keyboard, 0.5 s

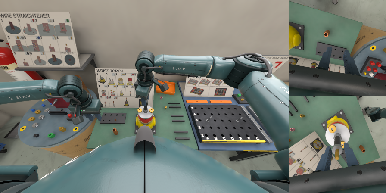R 3 380 307, 0 100 0, -33 0 -95, 31. L -243 426 233, 0 100 0, -100 0 -1, 30. Base. Head 0 49. Camera 644, 0 75 66, 100 0 0

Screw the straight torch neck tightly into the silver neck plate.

R> e7 x31
